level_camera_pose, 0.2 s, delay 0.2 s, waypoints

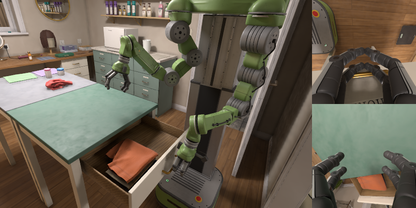R -212 360 904, -29 94 -17, 81 34 48, 80, tips 18 -48 146, 18 48 147, -18 48 146, -18 -48 147. L 138 625 568, -21 97 -7, -53 -18 -83, 0, tips 18 7 146, 18 -5 146, -18 -5 145, -18 8 145. Base. Camera 653, 2 45 89, 100 -5 0
R447590476471594483581534548080t500500500i500500500m500500500r500500500 L535656392479597493447482417000t500500500i500500500m500500500r500500500 B500500500

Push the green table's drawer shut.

R447590476471594482580534549081t500499500i500501500 L525656398479597493447482417000t500498498i500504499m500504499r500497499
